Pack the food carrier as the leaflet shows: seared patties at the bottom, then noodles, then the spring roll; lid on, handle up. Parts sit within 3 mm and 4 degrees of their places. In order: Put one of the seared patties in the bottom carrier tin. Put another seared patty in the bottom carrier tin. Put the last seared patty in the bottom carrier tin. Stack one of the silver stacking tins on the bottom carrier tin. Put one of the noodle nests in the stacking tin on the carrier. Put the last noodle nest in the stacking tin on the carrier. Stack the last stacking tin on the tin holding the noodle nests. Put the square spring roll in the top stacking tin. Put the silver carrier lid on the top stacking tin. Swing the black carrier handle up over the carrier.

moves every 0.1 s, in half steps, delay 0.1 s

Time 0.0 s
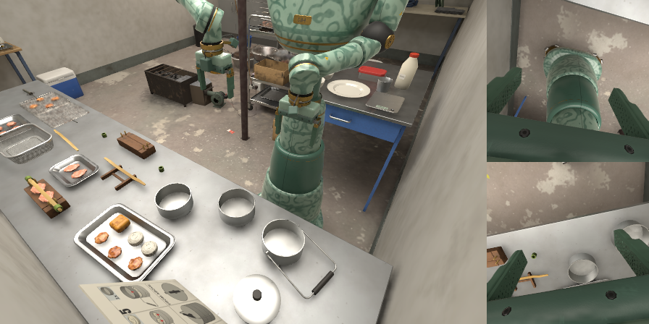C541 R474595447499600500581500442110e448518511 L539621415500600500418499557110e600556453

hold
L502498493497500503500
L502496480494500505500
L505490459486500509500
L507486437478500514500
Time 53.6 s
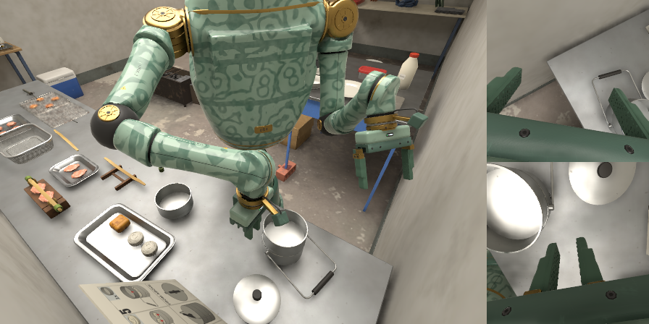C541 R500640339500600500440500420039e435569357 L584611353513582445403500477110e574618433

R384502517
R385500516
R384502517
R384502517
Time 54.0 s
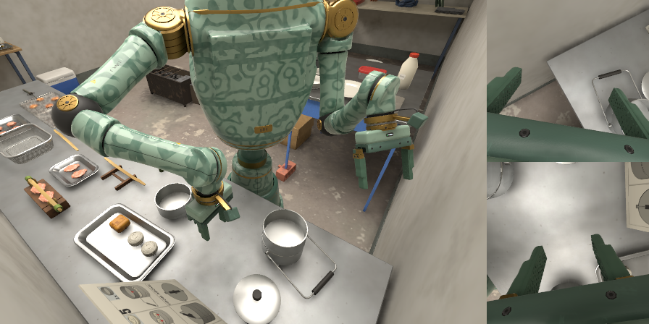C541 R475640342500600500440500420058e412567364 L584611353513582445403500477110e574618433

R385500516
R387500514
R385502516
R387504514
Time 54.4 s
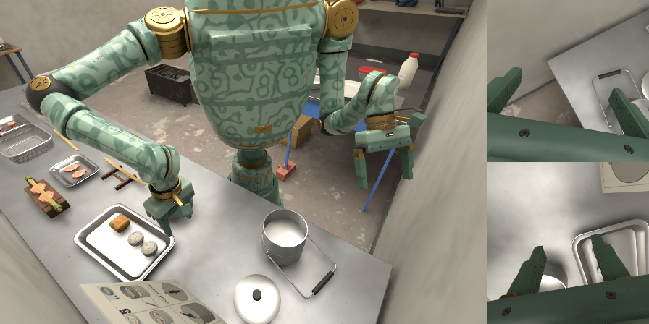C541 R451640346500600500440500420058e394562377 L584611353513582445403500477110e574618433

R389516515500500500500
R395532512
R415556511
R440574509
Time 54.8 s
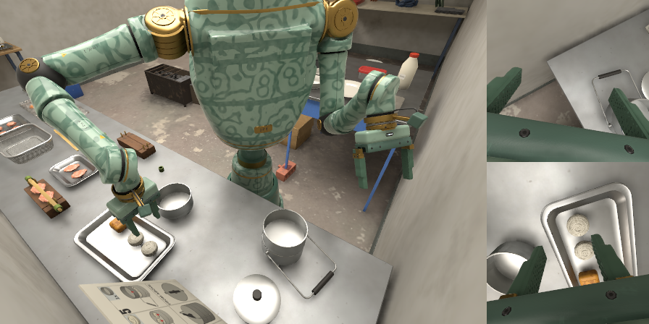C541 R428645348500600500441500420058e382557391 L583611353513582445403500477110e574618433

R467570504500500500500
R488550502
R496524501
hold
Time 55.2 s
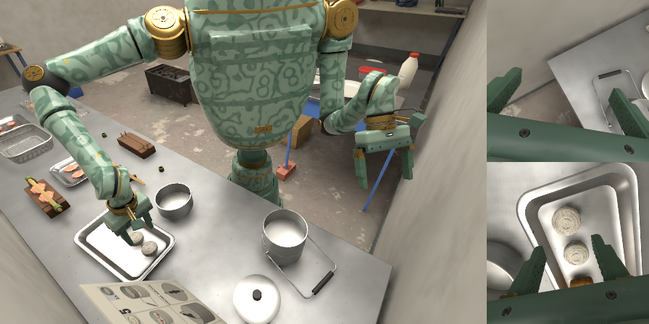C541 R422658349500600500441500419058e382560392 L583611353513582445403500477110e574618433

R500500500
hold
R503502500
R506510498
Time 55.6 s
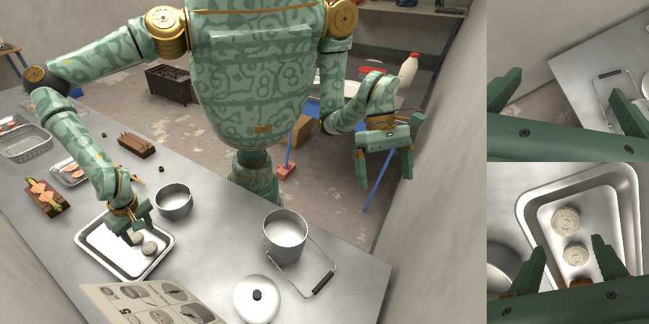C541 R422658349500600500441500419058e382560392 L583611353513582445403500477110e574618433

R510522494
R514540491
R515552490
R512552493
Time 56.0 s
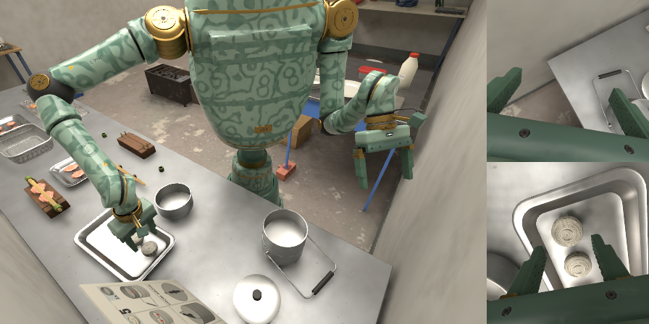C541 R424665348500600500441500419058e385564390 L584611353513582445403500477110e574618433

R506544498
R501534502
R500524503
R500512500
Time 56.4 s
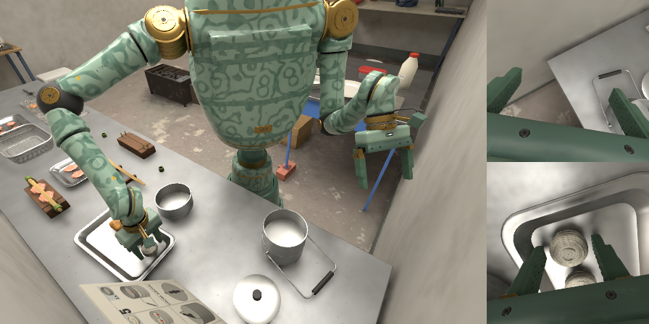C541 R425673347500600500441500419058e389570387 L583611353513582445403500477110e574618433

hold
hold
R500498500500500500484
hold
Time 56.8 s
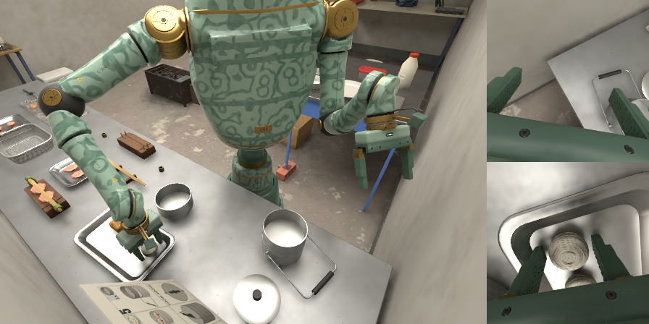C541 R425674347500600500441500419055e390571386 L583611353513582445403500477110e574618433

hold
hold
R501500502500500500494
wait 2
R500484500
R500466500
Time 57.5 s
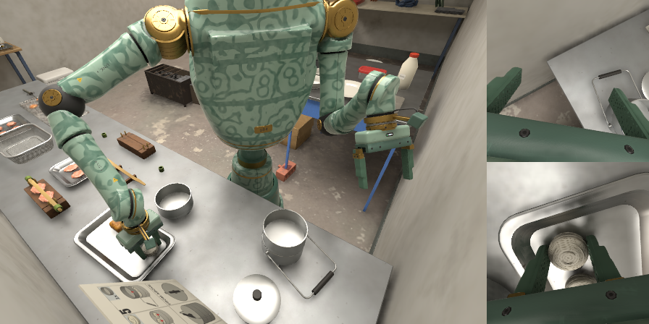C541 R425673347500600500441500419046e389570387 L583611353513582445403500477110e574618433

R500448500
R504436502500502500500
R514420501500504500500
R530410501500506500500
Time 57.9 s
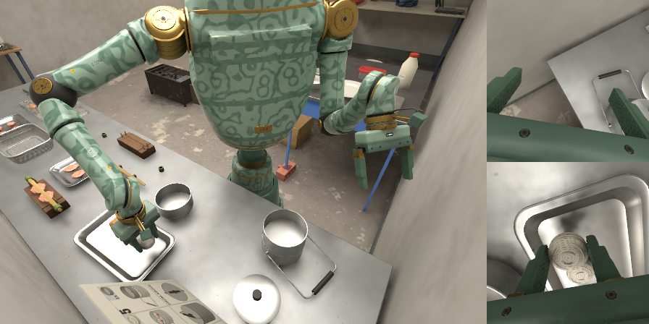C541 R426663347500600500440500420046e386565388 L583611353513582445403500477110e574618433

R555418506503506500500e498470488
R577434508503508500500e514488473
R595456507501508502500
R604474509500506500500
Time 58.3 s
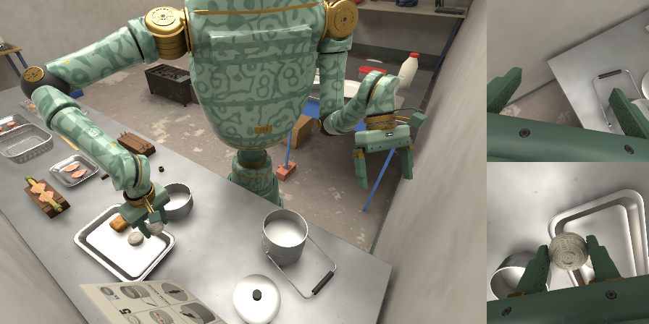C541 R438647348500600500436500423046e385560387 L583611353513582445403500477110e574619433

R608488511500506500500
R608494511500506500500
R608498511500506500500
R607500509499508498500
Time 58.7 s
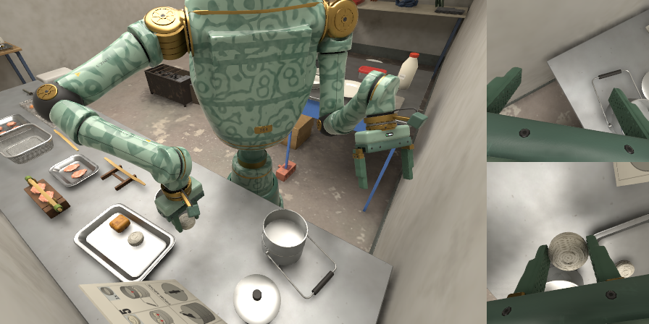C541 R461645350500600500432500426046e396565376 L583611353513582445403500477110e574619433

R607500509499508498500
R608498511500506500500
R608498511500506500500
R608498511500506500500
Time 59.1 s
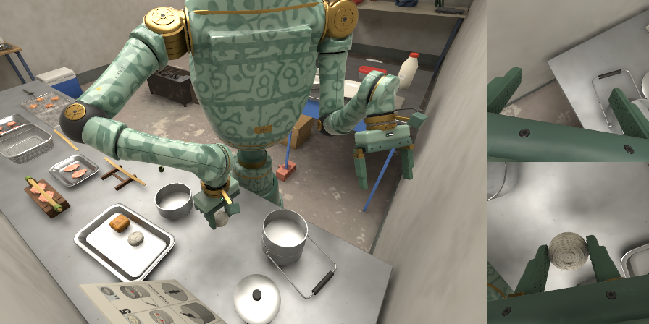C541 R484645352500600500429500430046e413572366 L583611353513582445403500477110e574619433

R608498511499506498500
R607498509499506498500
R606498510499508498500
R599498508
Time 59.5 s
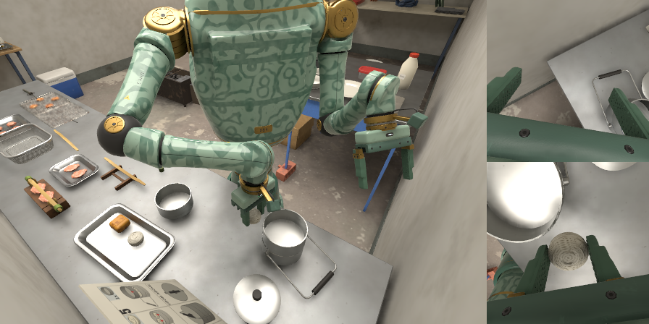C541 R507645354500600500425500434046e434576360 L584611353513582445403500477110e574619433

R575498508499504498500
R546500505499504498500
R521500503
hold
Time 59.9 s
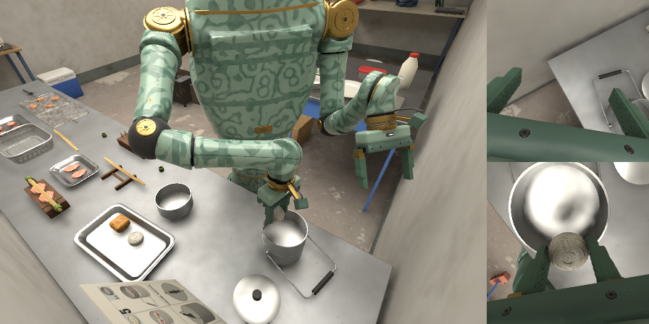C541 R521645355500600500423500436046e449578359 L584611353513582445403500477110e574619433

hold
hold
R503512497
R506528495501500502500
R507548496
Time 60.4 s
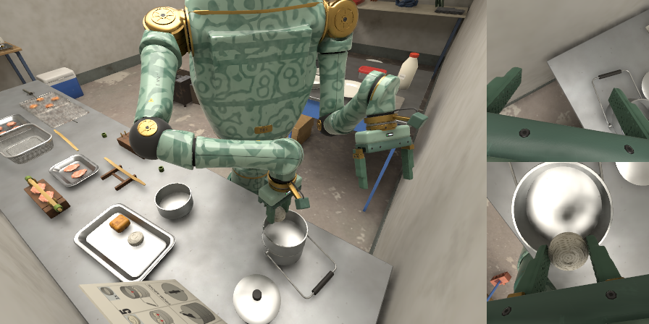C541 R521646355500600500423500436046e450579359 L584611353513582445403500477110e574618433

R504558499
R500552500e506518510
R498536501e505504503
R500526500e504502502
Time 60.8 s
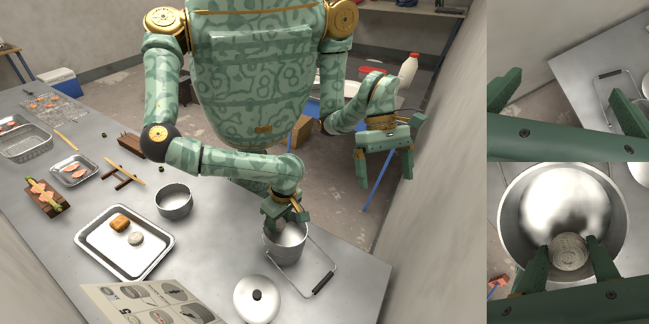C541 R522657354499600501423500436046e453583362 L584611353513582445403500477110e574619433

R500522500
hold
hold
R500502500
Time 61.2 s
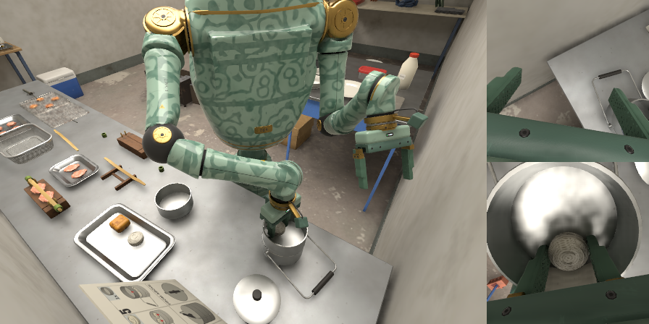C541 R522661354500600500423500436046e454584362 L584611353513582445403500477110e574619433

hold
R500500500500500500514
R500500500500500500505
R500498500
hold
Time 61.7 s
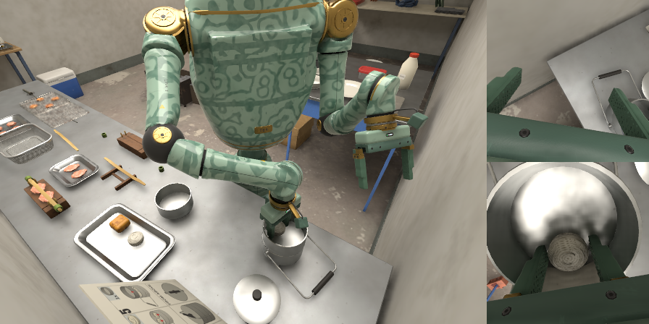C541 R522661354500600500423500436051e454584362 L584611353513582445403500477110e574619433

hold
hold
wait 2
R498482501
R498464501
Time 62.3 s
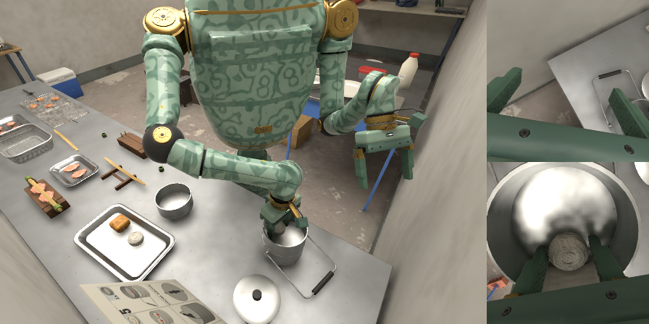C541 R522661354500600500423500436051e454584362 L584611353513582445403500477110e574619433

R500448500
R497438500
R491432502
R480436501500502500500
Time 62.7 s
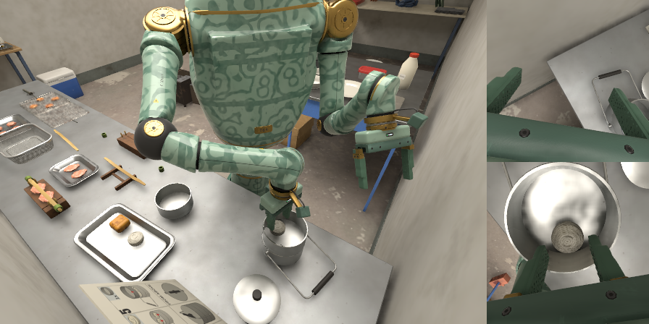C541 R522649354500600500423500436051e452579359 L584611353513582445403500477110e574619433

R452456502500504500500
R424476503500506500507
R402490504501508502500
R389498505501508502500
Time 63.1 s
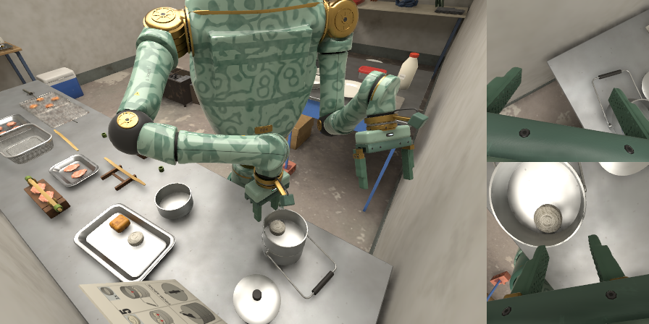C541 R510641355501600500421500439058e442573357 L584611353513582445403500477110e574619433

R385502506501508502500
R385502506501506502500
R385500506501506502500
R386500504500508500500
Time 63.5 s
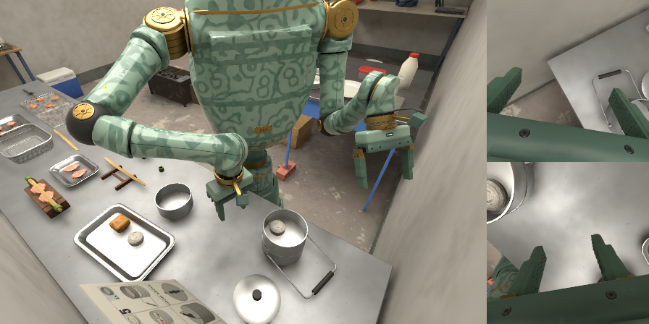C541 R487641356500600500418500443058e419570362 L584611353513582445403500477110e574619433

R386500504500508500500
R386500507501508502500
R386500507501508502500
R386500504500508500500
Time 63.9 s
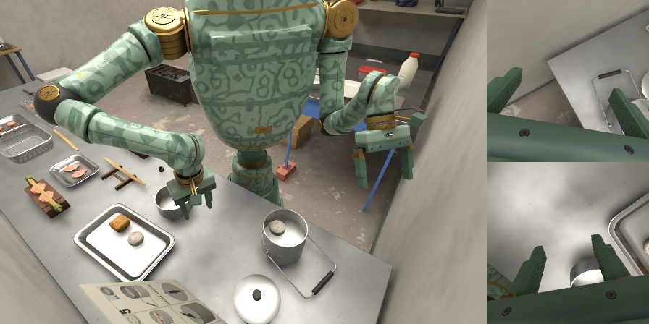C541 R462641357500600500415500448058e398565374 L583611353513582445403500477110e574619433

R388500503500506500500
R386500504501506502500
R387502506501508502500
R389506505500508500500
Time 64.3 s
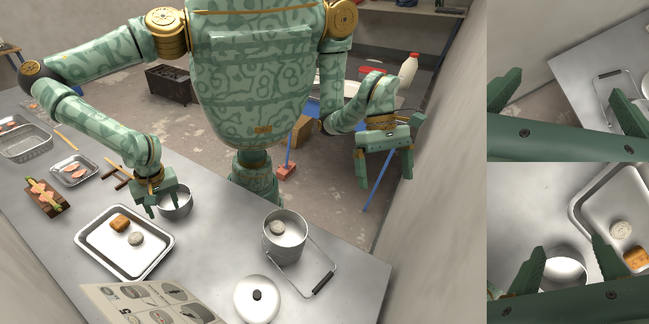C541 R438641358500600500412500452058e383557389 L583611353513582445403500477110e574619433

R390516503500508500500
R396530504500508500500
R416554503500508500500
R440570503500506500500
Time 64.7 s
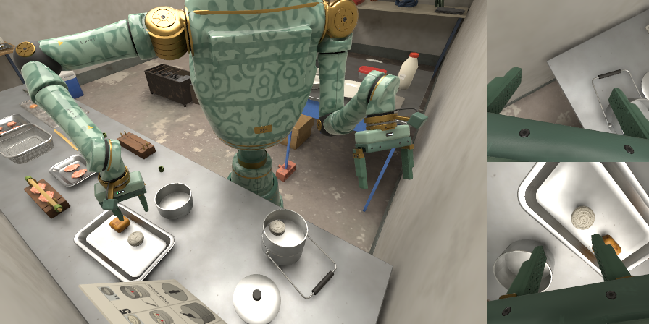C541 R416646359501600500410501457058e376551402 L583611353513582445403500477110e574619433

R467564501500504500500
R488546502
R498524501498502501500
hold
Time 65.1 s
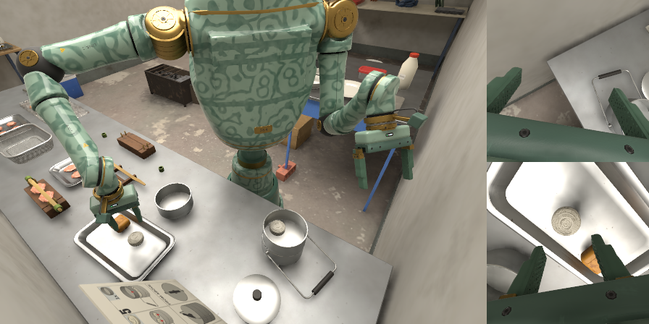C541 R410658359501600501409501460058e377554401 L583611353513582445403500477110e574619433

hold
hold
hold
R502510499
R503524495
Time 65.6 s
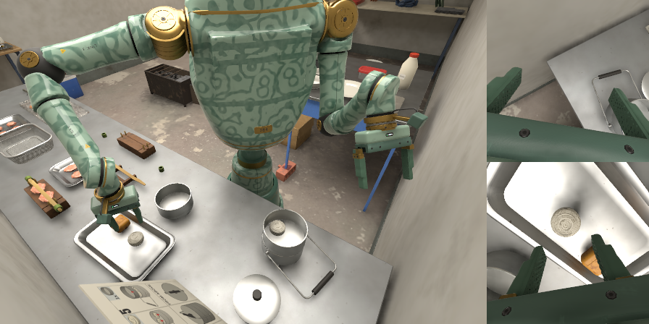C541 R410658359500600500408500460058e377554401 L583611353513582445403500477110e574619433

R505542493
R506552492
R503552495
R502544499
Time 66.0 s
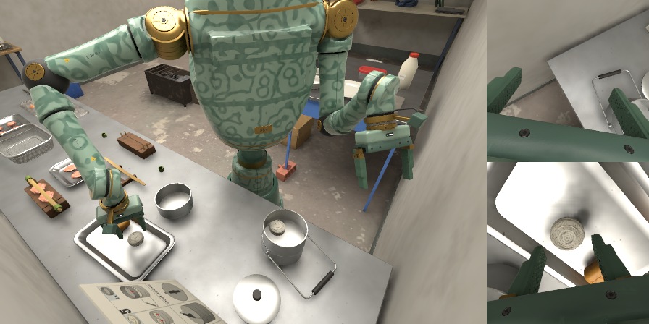C541 R411668357500600500408500460058e380559397 L583611353513582445403500477110e574619433

R500532500e513514484
R500522503
R500510500
hold
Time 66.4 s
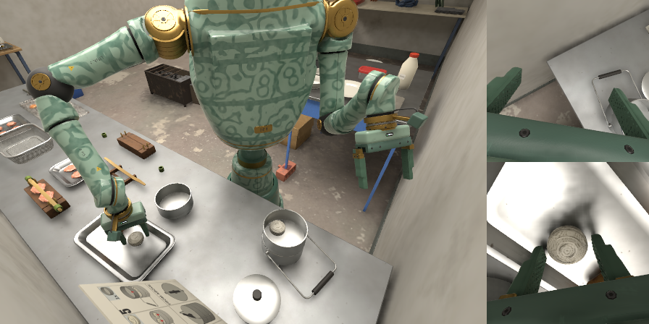C541 R411674357500600500408500460058e382563394 L584611353513582445403500477110e574618433

hold
R500498500500500500483
hold
R500500500
hold
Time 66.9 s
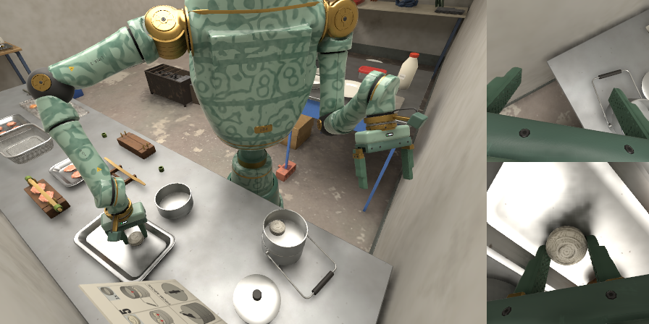C541 R411674357500600500408500460046e382564393 L584611353513582445403500477110e574618433

hold
R500500500500500500494
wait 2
R500484500
R500468500
R501448502
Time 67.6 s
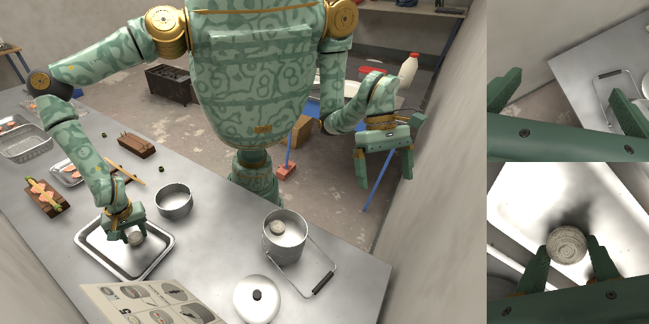C541 R411672357500600500408500460046e382563394 L583611353513582445403500477110e574618433

R504434502
R514418498501496502500
R531410497501494502500
R557418494500492500500
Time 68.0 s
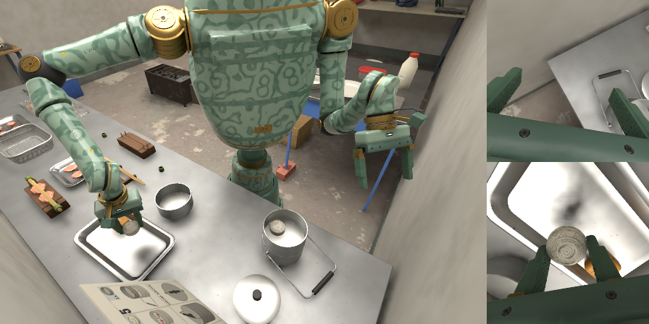C541 R413658357500600500409499459046e378556398 L583611353513582445403500477110e574618433

R579434491502492499500
R598456488502494499500
R606476489500494500500
R610490488500492500500
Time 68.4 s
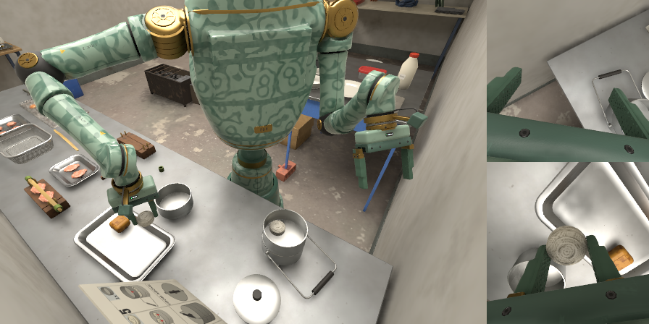C541 R430645355500600500411500454046e379555396 L583611353513582445403500477110e574618433

R609496489500492500500e554534428
R610498488500494500500e563532426
R609498489500494500500e568530429
R609498489500492500500
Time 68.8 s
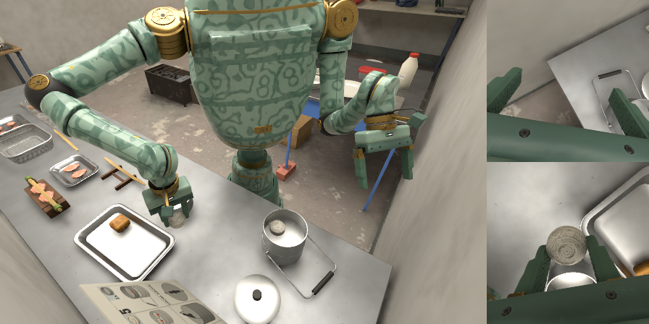C541 R453645352500600500413500450046e390562381 L583611353513582445403500477110e574618433

R607500488499492498500
R609498489499494498500
R609498489500494500500
R609498489500492500500
